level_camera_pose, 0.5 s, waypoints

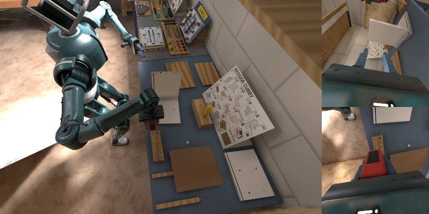R -39 664 322, 0 100 -2, 98 0 19, 42. L -121 681 874, 59 -1 -81, 1 100 0, 42. Base. Camera 1712, 1 85 53, 100 -1 0
R490666330500600498598500519042 L470670468559499419501600500042 B500500500

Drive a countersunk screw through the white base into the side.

R490668330500600498598500519020 L470670469559500419501600501042
